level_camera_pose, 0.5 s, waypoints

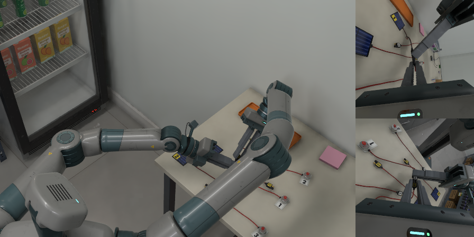R 253 1369 1027, -46 78 -43, -89 -45 13, 16. L 241 1385 989, 89 44 -11, 41 -89 -20, 8. Camera 1451, 2 75 66, 100 -3 0
R563842507454578457411455513016 L560846497589544489541411480008

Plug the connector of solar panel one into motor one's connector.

R563842506455578458411456514000 L559846497589544488541411480030
